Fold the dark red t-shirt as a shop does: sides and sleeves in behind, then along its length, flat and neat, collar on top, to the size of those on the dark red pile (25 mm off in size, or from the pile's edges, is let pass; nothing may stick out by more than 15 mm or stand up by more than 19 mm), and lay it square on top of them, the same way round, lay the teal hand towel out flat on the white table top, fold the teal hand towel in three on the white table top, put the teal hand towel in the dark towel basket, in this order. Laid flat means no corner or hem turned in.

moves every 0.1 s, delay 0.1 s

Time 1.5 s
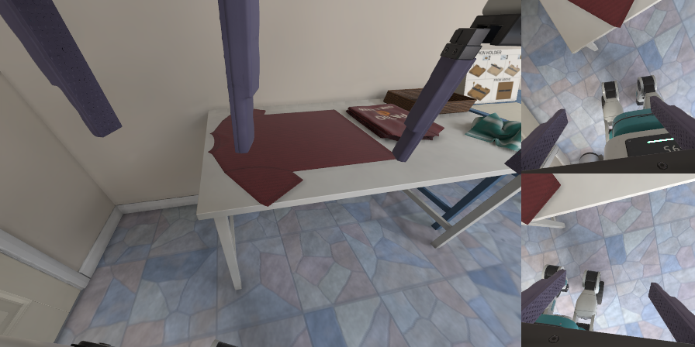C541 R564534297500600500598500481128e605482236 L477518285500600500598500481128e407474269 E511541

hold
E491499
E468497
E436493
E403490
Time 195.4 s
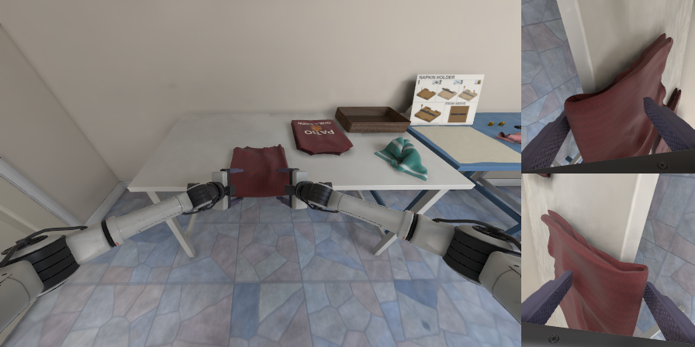C542 R517632381465558574501579439109e593574281 L476632380533558575499421561109e402578278 E500542

R501496496500500500476 L500496496499500500476
R501496496 L500496496
R500496496500500500473 L500496496500500500488
R500496496 L500496496
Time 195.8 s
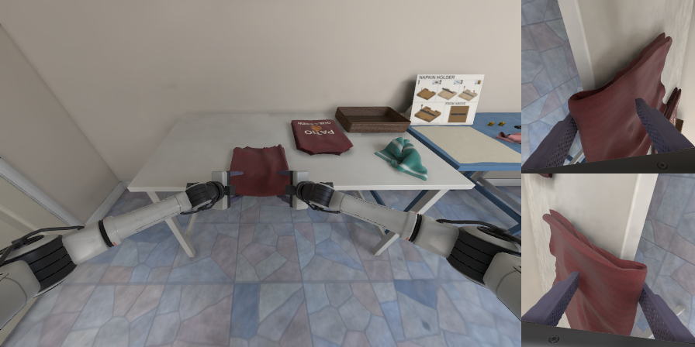C542 R517631380465558574501579439084e595574281 L476631379533558574499421562085e401577278 E500542

R500497496500500500488 L499497496500500500488
R500498497 L500497496
R500498497500500500488 L500498497500500500488
R500497496 L500498497
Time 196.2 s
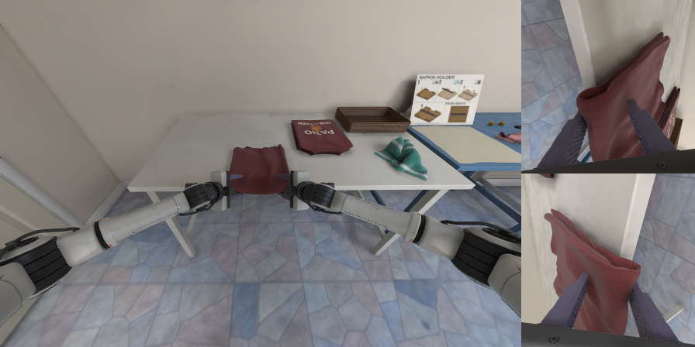C542 R517629378465558574501579439060e596574280 L476629377533558574499421562061e399577277 E500542

R500498496500500500490 L500498496500500500490
R500498497500500500490 L500498496500500500490
R500499497500500500490 L499499497500500500490
R500499497 L500499497
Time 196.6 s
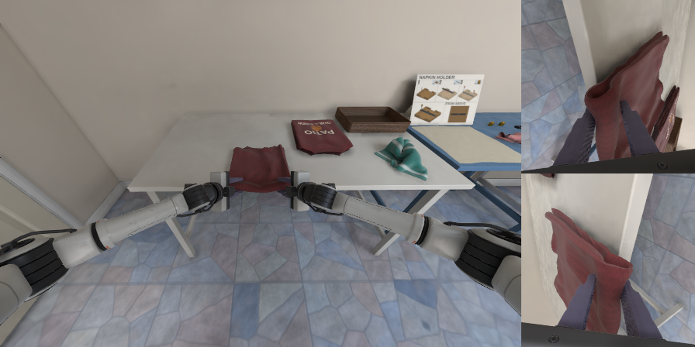C542 R517628376465558574501579439038e597574279 L476628376533558574499421562039e398577276 E500542

R500499497500500500490 L501500497500500500490
R500499497500500500490 L500500497500500500490
R500500498500500500490 L500500498500500500490
R500501498500500500491 L500500499500500500490
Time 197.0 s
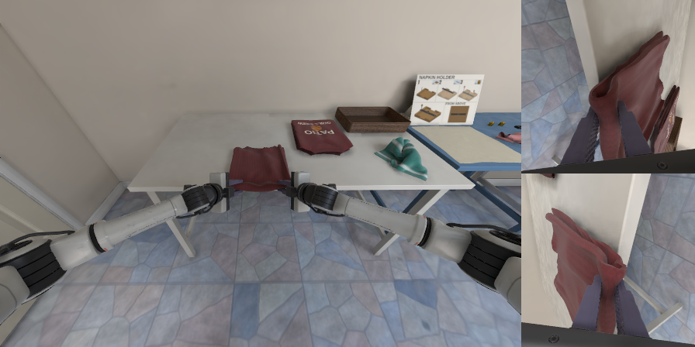C542 R517628375465558574501579439019e598574279 L476628374533558574499421562029e398578275 E500542

L501500499500500500490
L500500499500500500490
hold
L500500500
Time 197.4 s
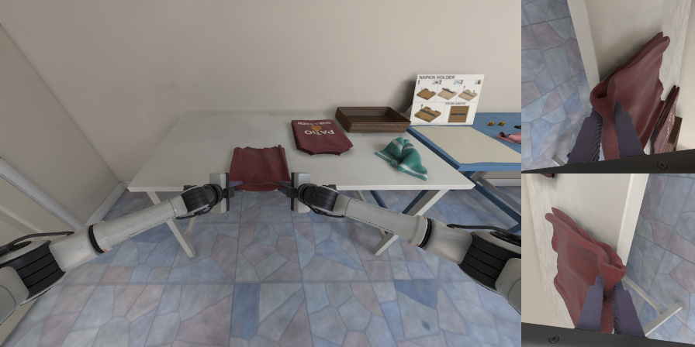C542 R517628374465558574501579439013e598574278 L476628374533558574499421562019e397578275 E500542

R500501500499500500494
R500501500499500500494 L500501500500500500494
R500501499500500500494 L500501500500500500494
R500501499500500500494 L500502499500500500495
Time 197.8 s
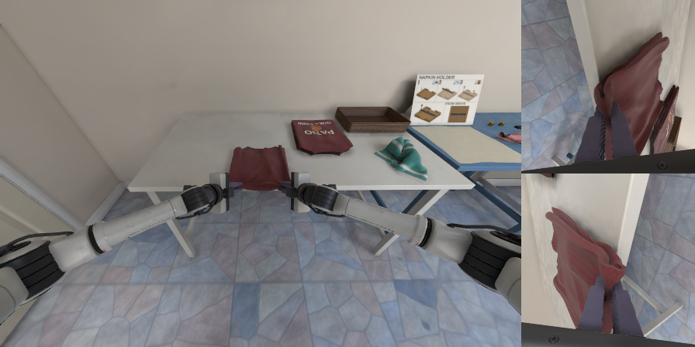C542 R517628375465558574501579438011e598574279 L476628374533558575499421561009e397578275 E500542

R500501500500500500494 L500501499499500500495
R500501500
hold
R500501500499500500500
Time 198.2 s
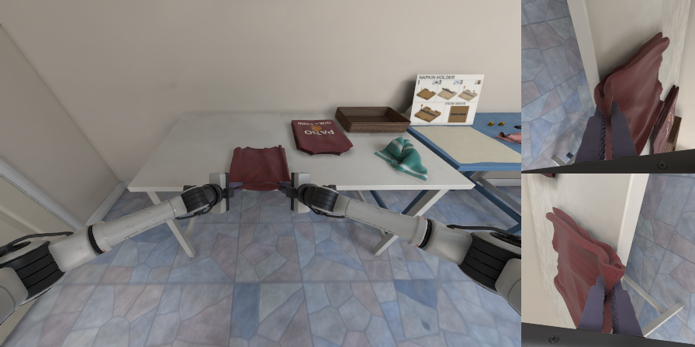C542 R517628374465557574501579439011e598574278 L476628374533558574499421562009e397578275 E500542

hold
hold
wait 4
R500495501499500500500 L500495502
R500488503498500500500 L500488503499500500500
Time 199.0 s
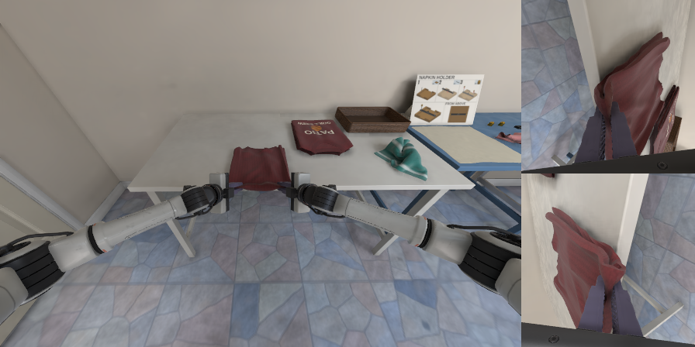C542 R517628374465558574501579439011e598574278 L476628374533558574499421562009e397578275 E500542

R500484504 L500483504498500500500
R500481505498500500500 L500481505498500500500
R500479505e502483508 L500479506
R500477505498499500500 L500478506498500500500
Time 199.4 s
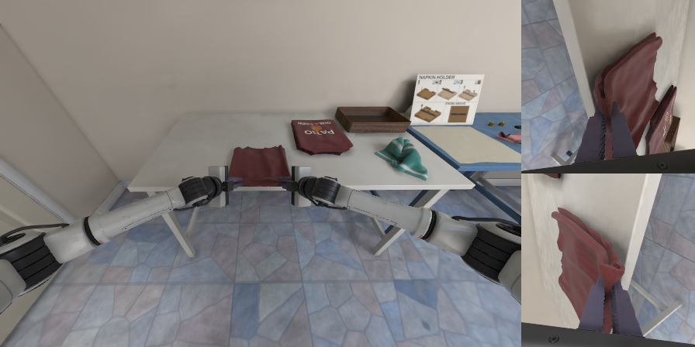C542 R517622376465559572500577437010e598570281 L476622375533560573499423563009e397574277 E500542

R500476506498499500500 L500476506497500500500
R500473507497500500500 L500474506497500500500
R500470507496500500500 L500470507497500500500
R500467508496500500500 L500467508496500500500
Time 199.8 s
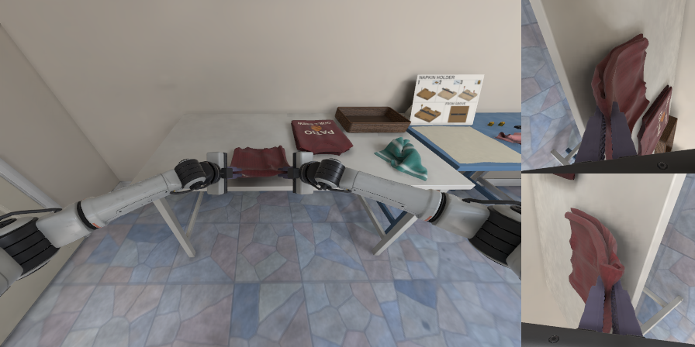C542 R517611379465562570501575434010e599562284 L476611378533562571499425566009e397568281 E500542

R500465508497500500500 L500465508496500500500
R500464508497500500500 L500464508496500500500e503477511
R500464508496500499500 L500463508496500500500e504476511
R500463507496500499500 L500463507496500500500e505476510
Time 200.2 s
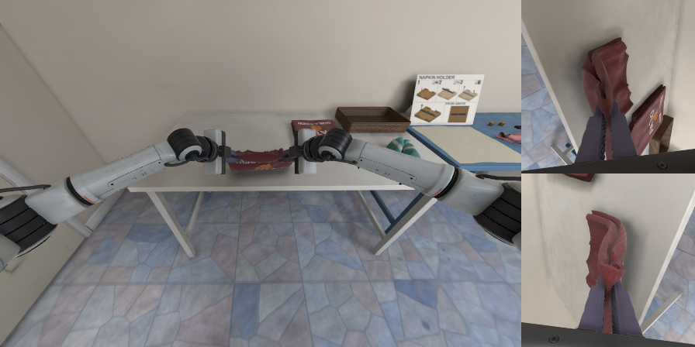C542 R517596382464566567501572430010e598553288 L476596382533566567499429570009e398558286 E500542

R500464505496500500500 L500464505497500500500e506479509
R500465504497500500500 L500465504497500500500
R500465502496500500500 L500466502496500500500
R500465501496501500500 L500465501495500500500
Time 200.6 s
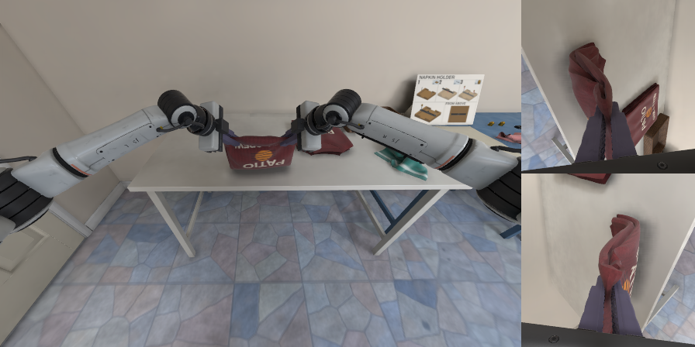C542 R517580385465570563501567426010e595544292 L476580384534569564499433574009e400549290 E500542

R500465501496500500500 L500465501495500500500
R500464501496500500500 L500465501496500500500
R500464500495500500500 L499465500496500500500
R500465500495500500500 L500465500495500500500
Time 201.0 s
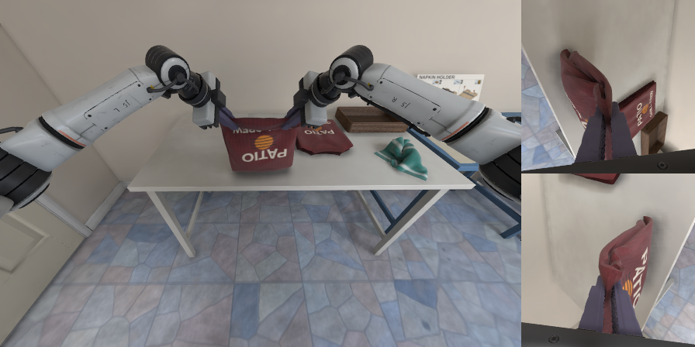C542 R517564385465574558501562422010e591535294 L476564384534574559499438578009e405539293 E500542

R500467500496500500500 L500467500495500501500
R500470500496500500500 L500470500496499501500
R500474499496501500500 L500474499496499500500
R500477499496501499500 L500477499496500500500
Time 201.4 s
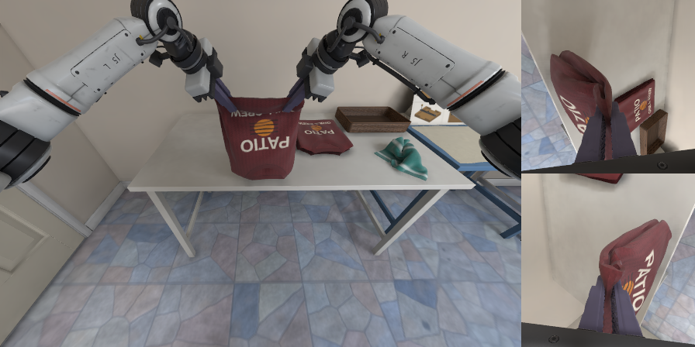C542 R517549385465578552501556417010e584526296 L476549384533578553499444583009e411529296 E500542

R501480498496500499500 L500480498496500500500
R500483495496500500500 L500482495496500500500
R500484492496500500500 L500484492496500500500
R500485489496500500500 L500485489496500500500
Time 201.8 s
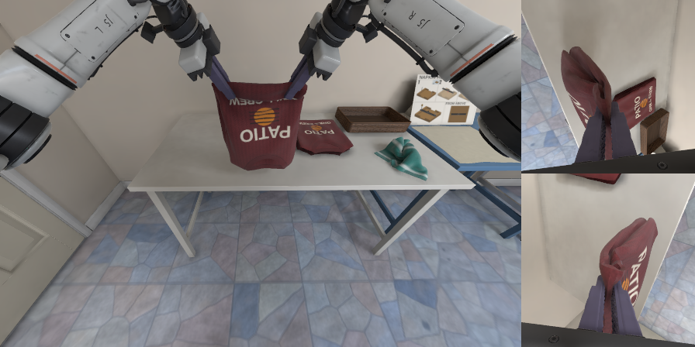C542 R517540384465581547501551414010e579519296 L476540383534581548499449586009e416522296 E500542

R500487486496500500500 L499487486496500500500
R501489484496500500500 L500489484495500500500
R501492483496500500500 L500492483495500500500
R501495483496500500500 L500494483496500500500
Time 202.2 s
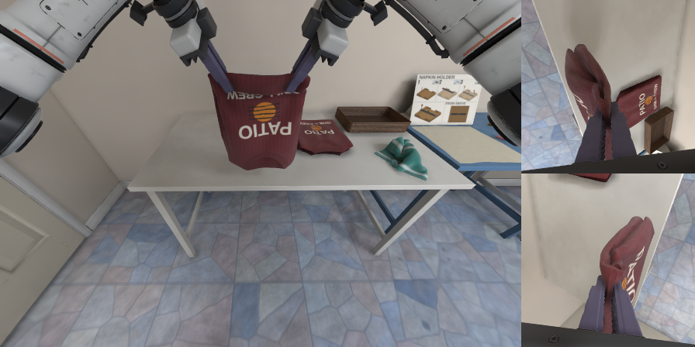C542 R517534378465584543501546411010e578515295 L476534377534584543499455589009e417518296 E500542

R500497482495500500500 L500498482495500500500
R500498480495500500500 L500499480495500500500
R500500478495500500500 L500500478495500500500
R500500475495500500500 L500500475494500500500
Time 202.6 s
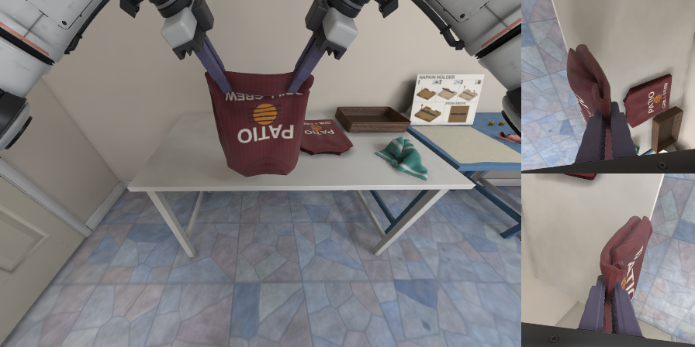C542 R517533370466586537501540408010e580514294 L476533369534586538499460592009e415517295 E500542

R501500473494500500500 L500500473494500500500
R500500471494499500500 L500500471495500500500
R500500469495499500500 L500500469495500500500
R500500466495500500500 L500500466494501500500
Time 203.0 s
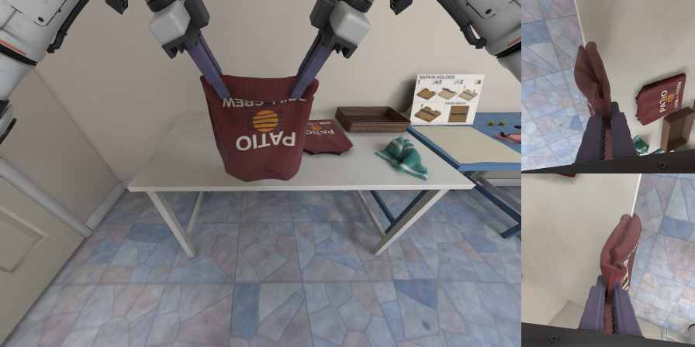C542 R517533358465589530501533406010e585514293 L476533358534589532498467594009e411517293 E500542

R501500465494500500500 L500500464494501500500e487497494
R501500463494500500500 L500500463494500500500e485495492
R500500461494500500500 L500500461494500500500e485494491
R500500459494499500500 L501500460494500500500e484493489
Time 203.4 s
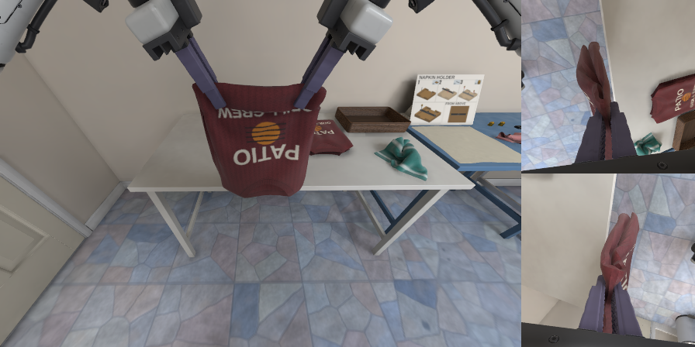C542 R517533342465591524501526403010e591515291 L476533342534591525498474597009e404517291 E500542

R501500458494499500500 L501500458494500500500e486493490
R501500460495500500500 L500499459495501500500
R500499475 L500500475496501500500
R500500491 L500500492
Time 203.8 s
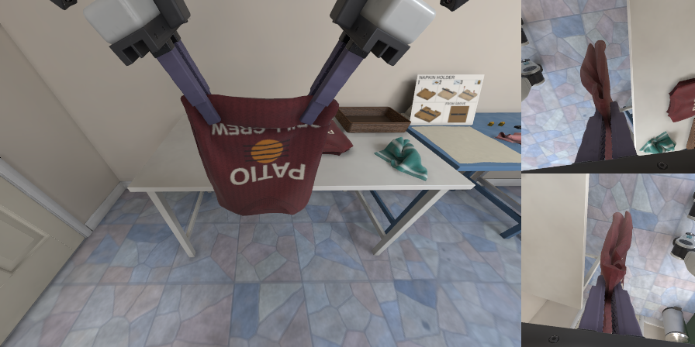C542 R518533324465592517501519402010e596516288 L477533324534592519499481598009e398515286 E500542

hold
hold
hold
hold
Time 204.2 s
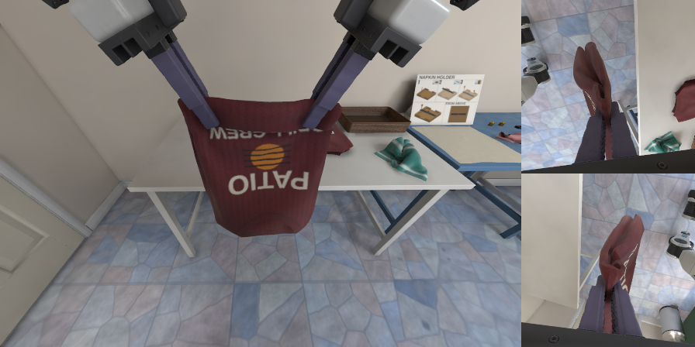C542 R518533322465592516501518402010e597516287 L477533322534593516499483599009e398515286 E500542

R499499501
hold
L499499500
hold
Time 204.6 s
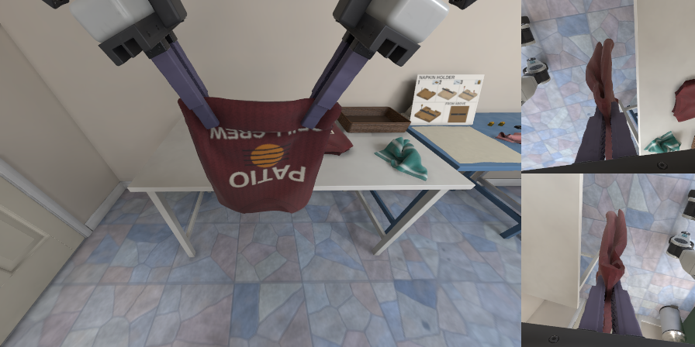C542 R517533322465592516501518402010e597515288 L477533322534593516499483599009e398515286 E500542

hold
hold
hold
hold
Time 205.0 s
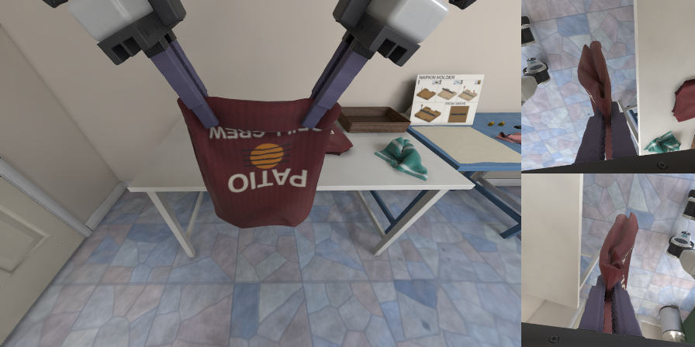C542 R517533322465592516501518402010e597515288 L477533322534593516499483599009e398515286 E500542

hold
hold
hold
hold
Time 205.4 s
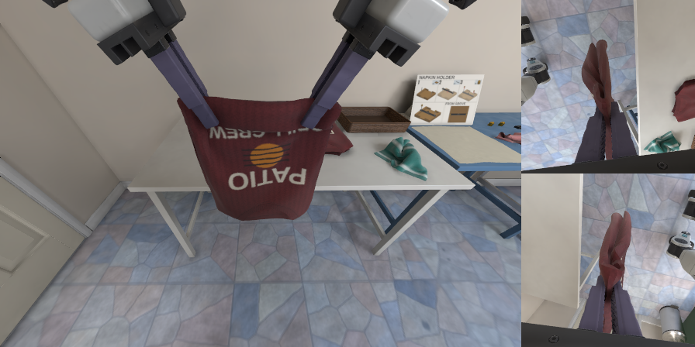C542 R517533322465592516501518402010e597515288 L477533322534593516499483599009e398515286 E500542

hold
hold
hold
hold
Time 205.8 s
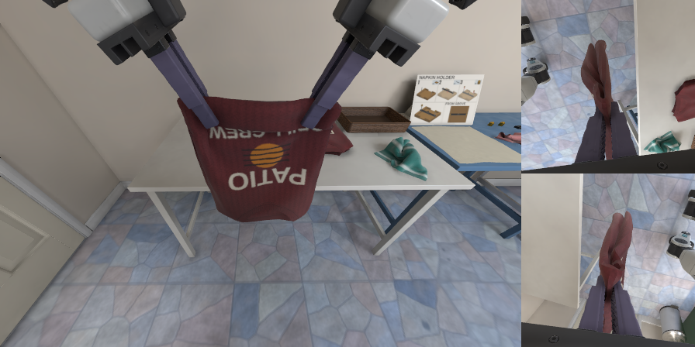C542 R517533322465592516501518402010e597515288 L477533322534593516499483599009e398515286 E500542

hold
hold
hold
hold
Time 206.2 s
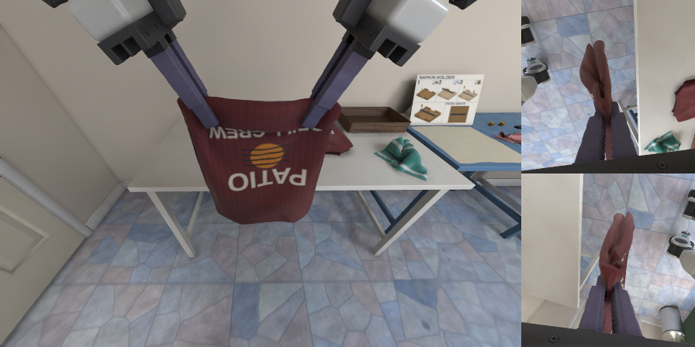C542 R517533322465592516501518402010e597515288 L477533322534593516499483599009e398515286 E500542

hold
hold
hold
hold
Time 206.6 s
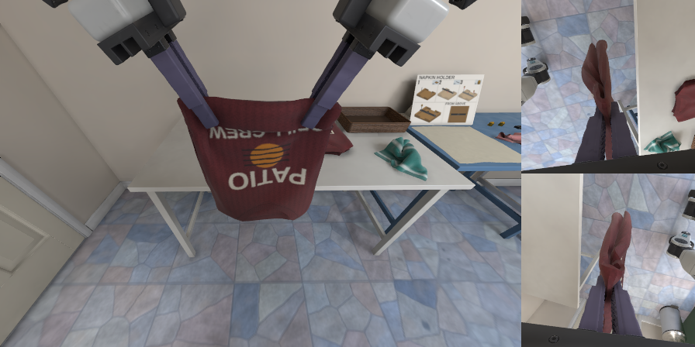C542 R517533322465592516501518402010e597515288 L477533322534593516499483599009e398515286 E500542

hold
hold
hold
hold
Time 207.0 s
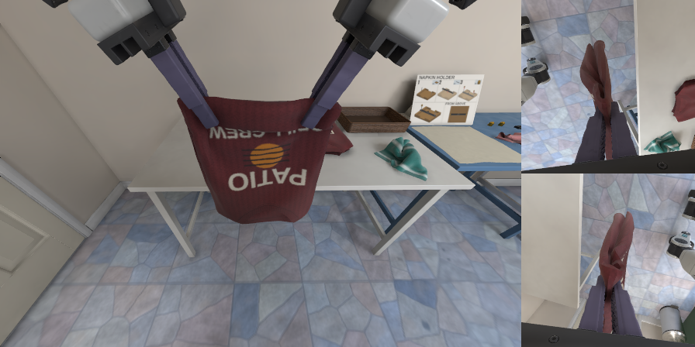C542 R517533322465592516501518402010e597515288 L477533322534593516499483599009e398515286 E500542

B501500495
B503500488
R501500501499500500500 B504500480
L501500500 B505500472
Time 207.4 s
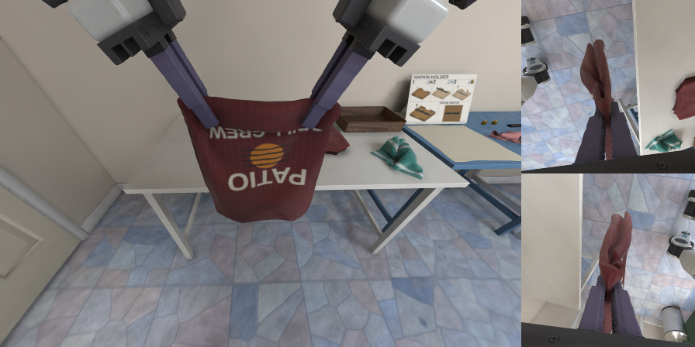C542 R517533322465592516501518402010e596515288 L477533322534593517499483598009e397515285 E500542

B506500465
R501500499 L501500500 B507500458
B509499451
L501500500 B510499445
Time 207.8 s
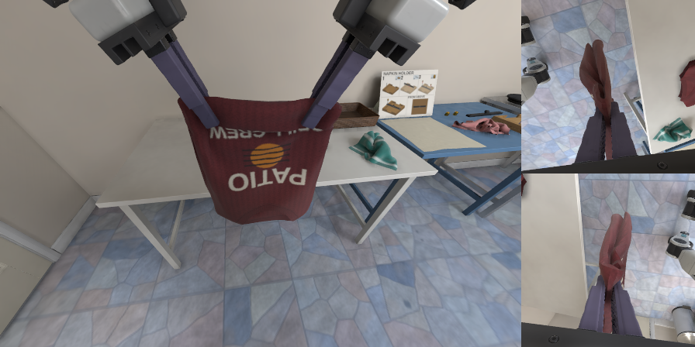C542 R518533322465593516501517401010e595515289 L477533322534593516499483599009e397515284 E500542

B511499440
B511500435
R501499500 B512500430
B513499426
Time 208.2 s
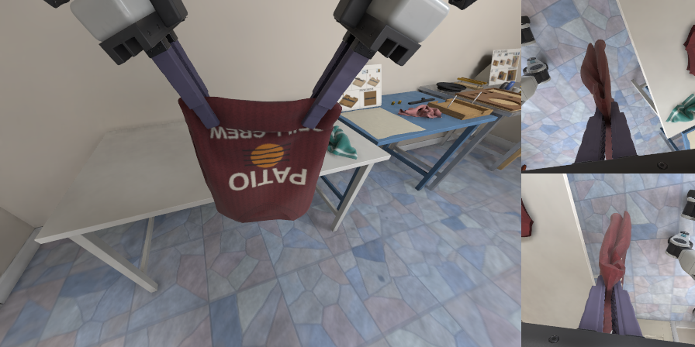C542 R518533322465592516501517401010e595515290 L477533322534593516499483599009e396515283 E500542

L501500500 B514499424
B514499422
B514499420
B514499419
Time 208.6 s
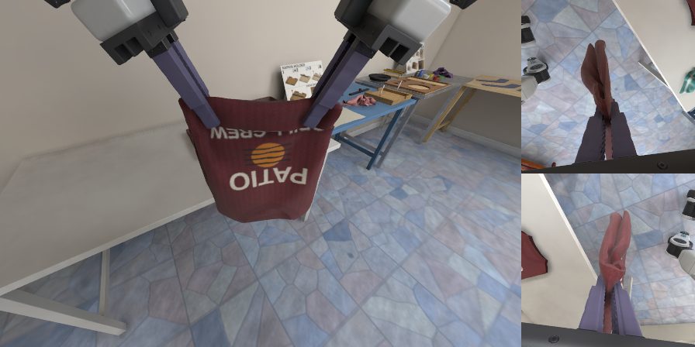C542 R518533322465592516501517401010e594515290 L477533322534593516499483599009e396515283 E500542

L500499500501501500500 B514499419
B514499420
B514499422
B513499424
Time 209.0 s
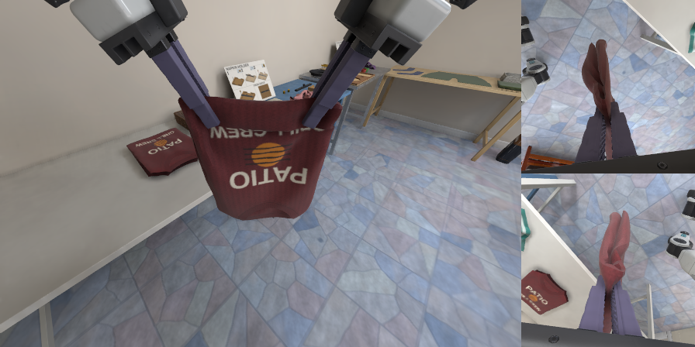C542 R518533322465592516501517401010e594515290 L477533322534593517500482598009e396515283 E500542

B513499427
L500500499500500500500 B512499431
B511499435
B511499440
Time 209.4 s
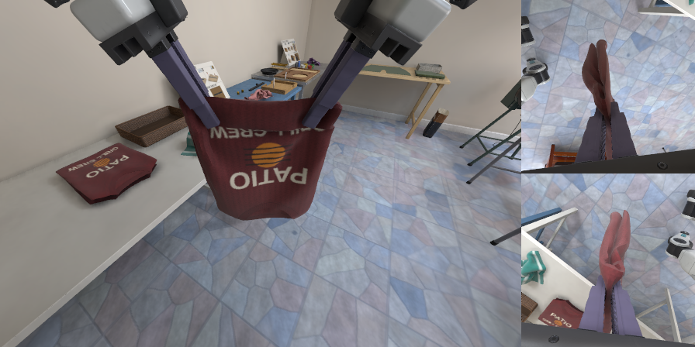C542 R518533322465592516501517401010e595515289 L477533322534593517499483598009e396515283 E500542

B510500446
B508500453
R499500499 B507500460
L499499499 B506499466
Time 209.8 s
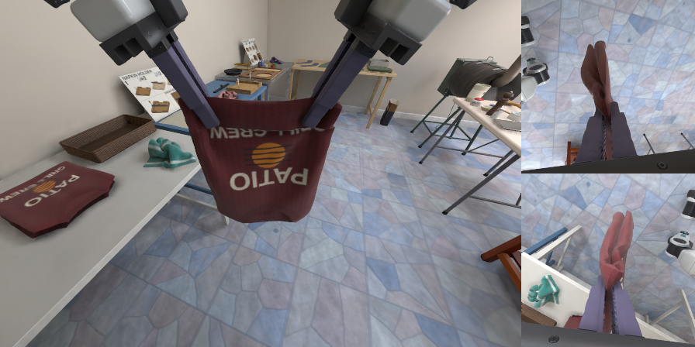C542 R518533322465592516501517401010e596515289 L477533322534593517499483598009e397515284 E500542

R499500500 B505500473
B503500481
B502500490
B502500497
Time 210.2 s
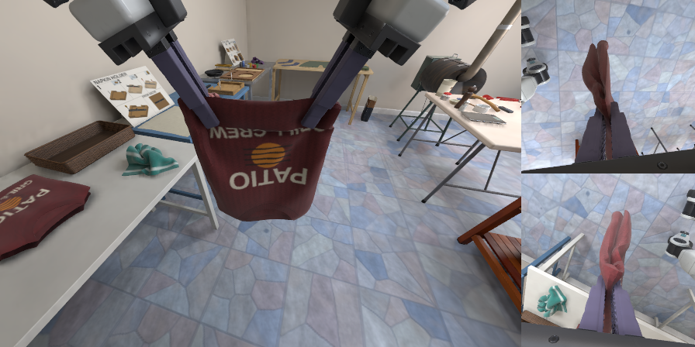C542 R518533322465592515501517401009e596515288 L477533322534593517499483598009e398515286 E500542

L499500500500500500500 B510500500
B523500500
R500501503 B537500499
B548500499
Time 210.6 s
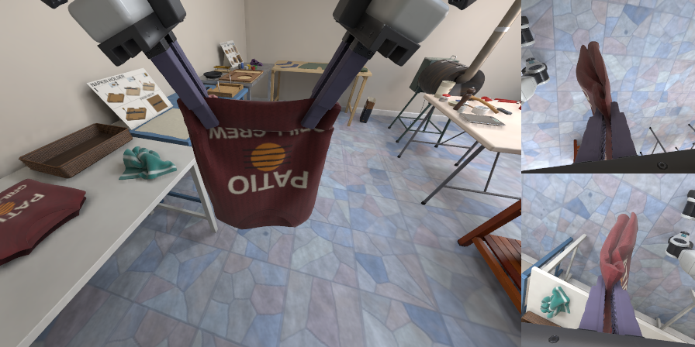C542 R518533322465592516501518402009e597515286 L477533322534592517499482598009e398515285 E500542

B555500499
B559500499
B558500499
B554500499
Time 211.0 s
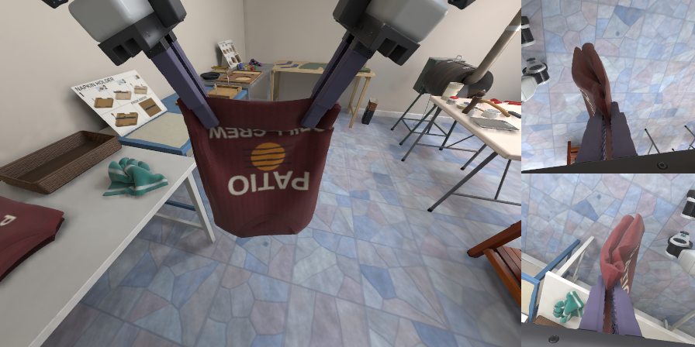C542 R518533322465593516501517401009e596515284 L477533322534593517499483598009e398515283 E500542

B545500499
B534500500
B521500500
B508500501
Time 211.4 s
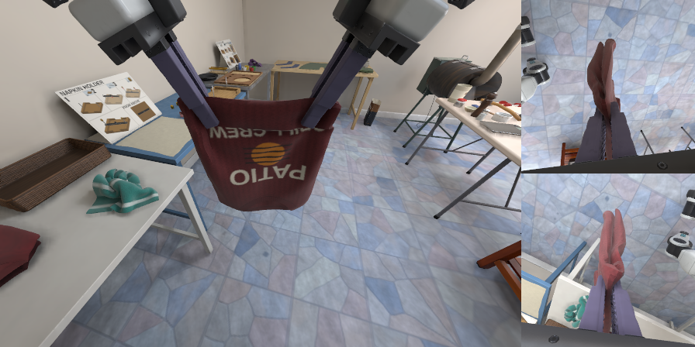C542 R518533322465593515501517401009e596515286 L477533322534593516499483599009e398515285 E500542

B501500505
B500500512
B503500520
B505500528
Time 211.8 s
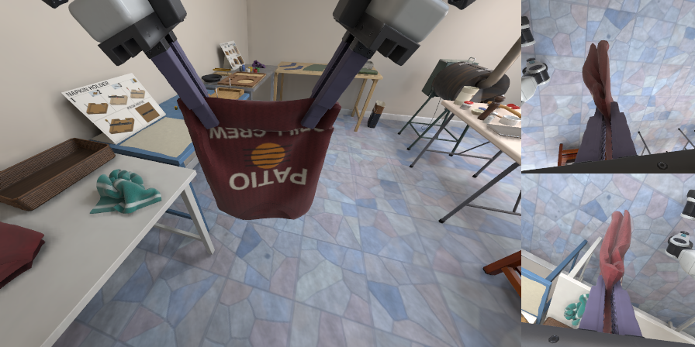C542 R518533322465592516501517402009e597515287 L477533322534593517499482598009e398515287 E500542

R499500501 L499500500 B507500535
B508500542
L499500500500500500500 B509500549
R499500500 B510501556
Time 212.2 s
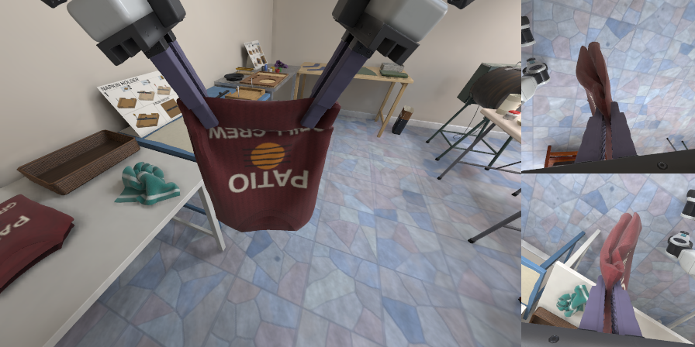C542 R517533322465592516501517401009e598515285 L477533322534593517499482598009e399515288 E500542

R499500500 L499500500 B511501561
B512501566
B513500570
B513501574
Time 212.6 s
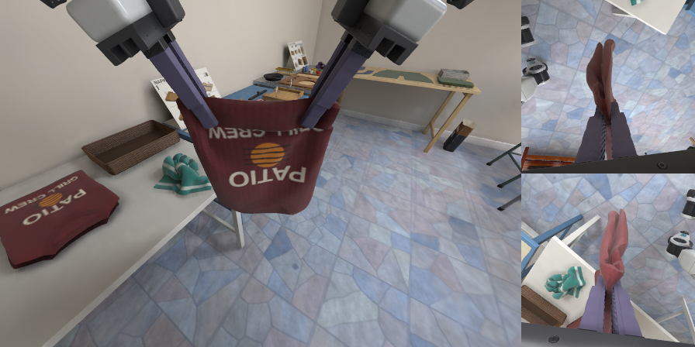C542 R517533322465593516501517401009e598515284 L476533322534593517499482598009e400515288 E500542

R500500500501499500500 B514501577
L499500500500499500500 B514501579
L499500500 B514501580
B514501581
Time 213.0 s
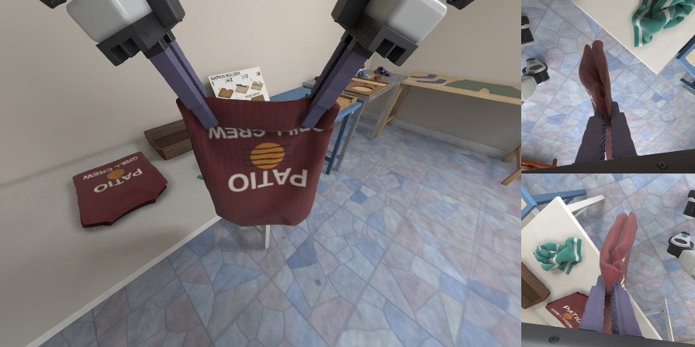C542 R517533322465592516502518402009e599515284 L476533322534593517499483598009e400515288 E500542

B515501581
B514501580
B514501578
L500499499 B513501575
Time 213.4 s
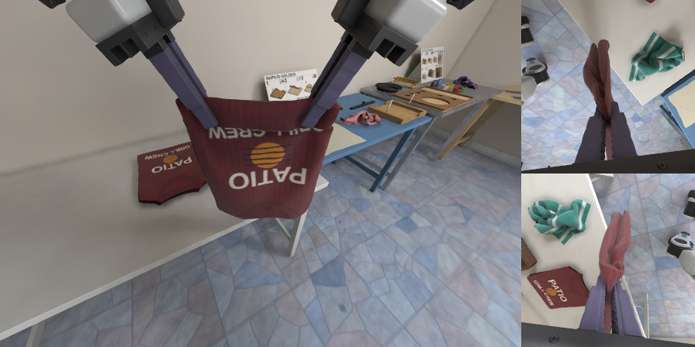C542 R517533322465592516502517402009e599515284 L476533322534593517499483598009e400515288 E500542

B513501572
B512501568
B511501563
B510500558
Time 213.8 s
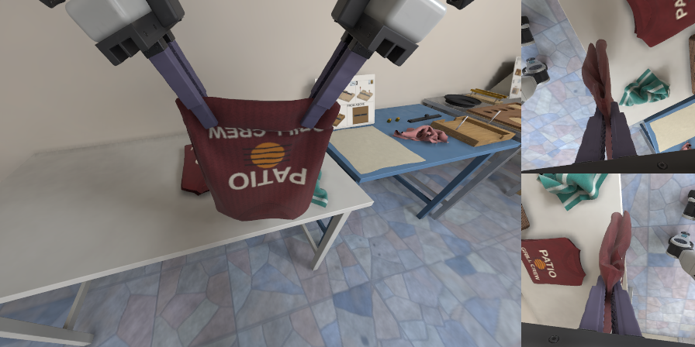C542 R517533322465592516502518402009e598515285 L476533322534592517499483598009e399515288 E500542

B509500552
R501499500500500500500 B508500545
L501500500 B507500538
B506500531
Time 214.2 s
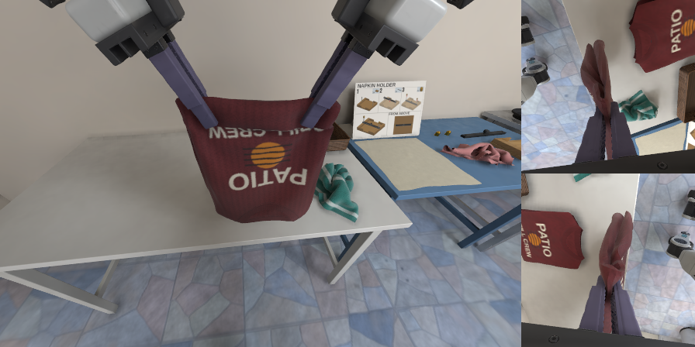C542 R517533323465592516501517402009e597515286 L476533322534592517499482598009e399515287 E500542

R501500499 B505500524
B503500516
L501499500 B501500508
B505500502
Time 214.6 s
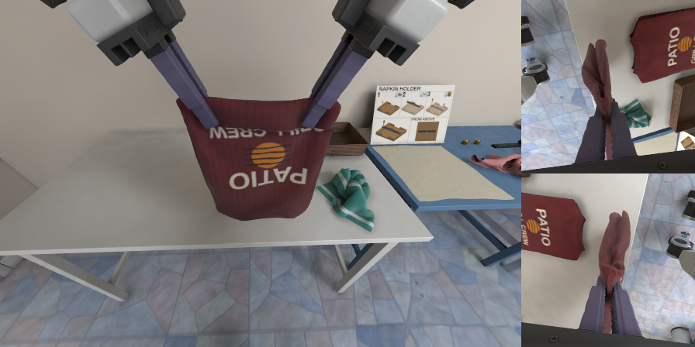C542 R517533322465592516501518402009e597515287 L477533322534593517499483598009e398515286 E500542

B517500499
R501501502 B532500499
B545500500
L499502503 B552500500
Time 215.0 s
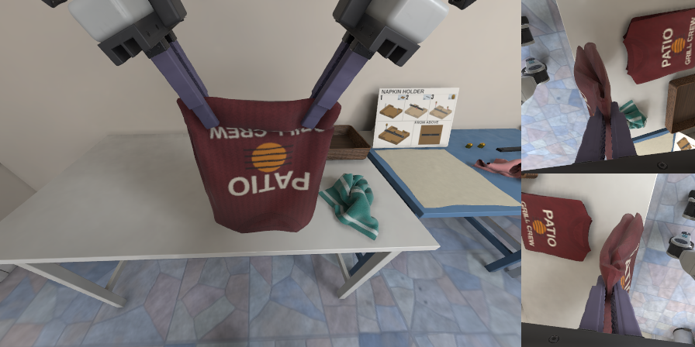C542 R517533322465592517501518402009e597515286 L477533322534593517499482598009e398515284 E500542

B554500500
B551500500
B542500500
B528500500
